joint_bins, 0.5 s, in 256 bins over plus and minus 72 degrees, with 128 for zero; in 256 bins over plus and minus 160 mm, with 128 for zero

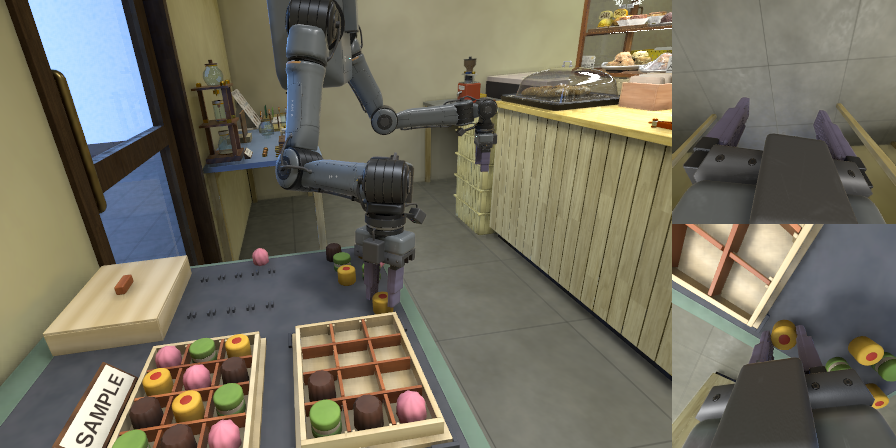R joints -11 17 43 97 58 -105 22, 197 -642 964, -6 -10 -99, -87 50 0, 35. L joints 19 2 4 78 1 -97 -5, 541 286 939, 0 0 -100, 0 -100 0, 94. Torso joints 600. Base. Camera 231 -1260 1369, -16 91 -39, 99 14 -8

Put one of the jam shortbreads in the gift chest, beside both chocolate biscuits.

125 141 133 130 123 113 131 91 128 128 128 128 128 128 128 255 128 128 128 128
